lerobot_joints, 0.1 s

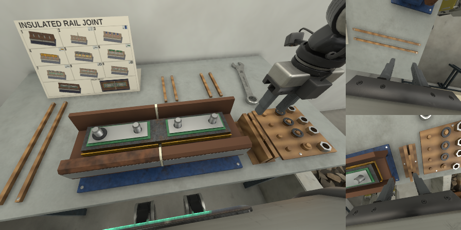R joints 88 81 -74 134 -80 100 54, 298 -294 182, 0 1 -100, 0 -100 -1, 51. L joints 116 94 -92 114 -82 112 -68, 301 440 231, -1 0 -100, -100 0 1, 44. Torso joints 378. Base. Head -8 53. Camera 114 -10 443, 60 -8 -79, -14 -99 0
{"right_j1.pos": 87.8, "right_j2.pos": 80.6, "right_j3.pos": -73.5, "right_j4.pos": 134.1, "right_j5.pos": -80.0, "right_j6.pos": 100.2, "right_j7.pos": 54.2, "right_grip.pos": 46, "left_j1.pos": 115.6, "left_j2.pos": 94.4, "left_j3.pos": -92.4, "left_j4.pos": 114.4, "left_j5.pos": -81.5, "left_j6.pos": 112.1, "left_j7.pos": -68.3, "left_grip.pos": 40, "t1.pos": 378.3, "forward.pos": 0.0, "left.pos": 0.0, "turn_left.pos": 0.0, "pan.pos": -8.0, "tilt.pos": 52.6}

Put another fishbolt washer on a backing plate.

{"right_j1.pos": 83.7, "right_j2.pos": 89.7, "right_j3.pos": -75.0, "right_j4.pos": 131.6, "right_j5.pos": -84.2, "right_j6.pos": 96.6, "right_j7.pos": 42.0, "right_grip.pos": 46, "left_j1.pos": 115.6, "left_j2.pos": 94.4, "left_j3.pos": -92.4, "left_j4.pos": 114.4, "left_j5.pos": -81.6, "left_j6.pos": 112.1, "left_j7.pos": -68.3, "left_grip.pos": 40, "t1.pos": 378.3, "forward.pos": 0.0, "left.pos": 0.0, "turn_left.pos": 0.0, "pan.pos": -8.0, "tilt.pos": 52.6}
